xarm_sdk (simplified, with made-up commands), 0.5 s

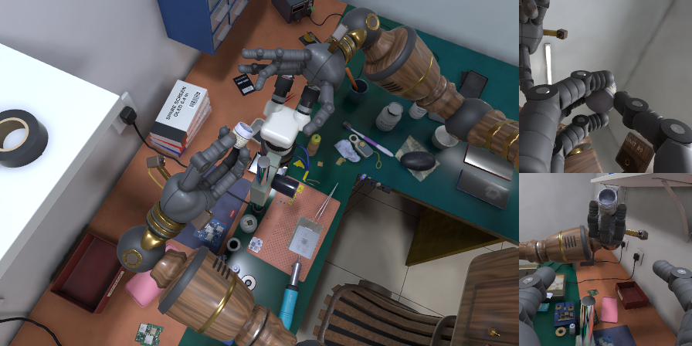R 572 -218 439, 26 96 3, 95 -27 18, 96, tips 0 -60 145, 23 103 129, 0 54 146, -23 103 129. L 607 -90 488, -33 -79 51, 20 47 86, 21, tips 0 15 144, 23 -2 142, 0 -24 148, -23 -3 142. Camera 490 107 954, 12 -34 -93, -91 -42 4
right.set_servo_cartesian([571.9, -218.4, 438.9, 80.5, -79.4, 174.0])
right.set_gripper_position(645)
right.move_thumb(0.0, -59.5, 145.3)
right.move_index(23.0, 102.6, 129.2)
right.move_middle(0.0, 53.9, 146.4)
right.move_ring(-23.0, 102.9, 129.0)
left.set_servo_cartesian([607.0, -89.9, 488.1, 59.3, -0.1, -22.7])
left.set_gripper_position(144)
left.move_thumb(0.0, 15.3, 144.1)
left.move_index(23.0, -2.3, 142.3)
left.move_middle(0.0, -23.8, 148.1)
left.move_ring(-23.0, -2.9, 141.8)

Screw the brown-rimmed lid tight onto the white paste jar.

right.set_servo_cartesian([554.2, -314.2, 389.5, 136.9, -65.5, 124.6])
right.set_gripper_position(410)
right.move_thumb(0.0, -45.5, 145.3)
right.move_index(23.0, 101.8, 129.7)
right.move_middle(0.0, 29.8, 130.9)
right.move_ring(-23.0, 102.9, 129.2)
left.set_servo_cartesian([606.7, -89.7, 488.3, 57.8, 14.2, -31.9])
left.set_gripper_position(44)
left.move_thumb(0.0, -1.7, 137.1)
left.move_index(23.0, -2.9, 142.3)
left.move_middle(0.0, 5.2, 136.1)
left.move_ring(-23.0, -1.9, 141.8)
